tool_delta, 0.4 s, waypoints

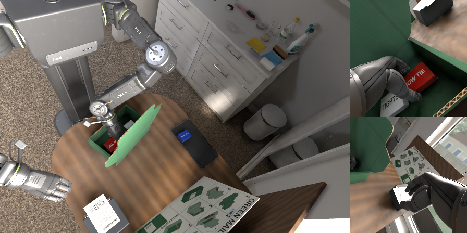R -203 697 106, 25 97 -6, 94 -26 -21, 24, tips 13 21 104, 17 57 105, 4 57 105, -10 58 102, -23 60 92. L -76 859 328, 0 100 0, -75 0 66, 63, tips 13 -1 105, 18 -77 105, 3 -77 105, -10 -78 103, -23 -75 92. Base. Camera 888, 19 86 48, 98 -22 0

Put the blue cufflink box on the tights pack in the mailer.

R500500500500500500501t500500500i500500500m500500500r500500500l500500500 L454505424497499510497t500499500i500501500m500501500r500501500l500498499 B500500500
